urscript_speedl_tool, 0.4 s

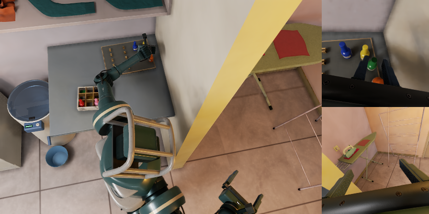R 387 949 123, 65 33 68, 71 5 -71, 110. L 1 1320 1048, 7 67 74, 100 0 -10, 32. Base. Camera 1433, 6 91 42, 100 -6 0

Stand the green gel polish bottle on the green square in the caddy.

speedl(in_tool([0.000, 0.000, 0.000, 0.00, 0.00, 0.00]), a=5) # right
rq_move(0) # right
speedl(in_tool([-0.033, 0.000, 0.074, -0.02, 0.00, 0.01]), a=5) # left
rq_move(181) # left
set_base([0.000, 0.000, 0.000])
